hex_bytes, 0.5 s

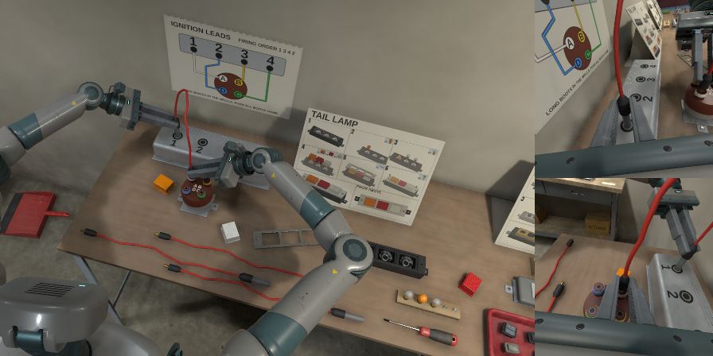R -122 1081 766, -80 56 22, 26 0 97, 17. L -201 1069 945, 90 44 8, 9 0 -100, 21. Base. Camera 1221, 8 82 57, 100 -9 0

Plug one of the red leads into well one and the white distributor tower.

7807FD856800800800FF36657FF8C2800800800FF7800800800
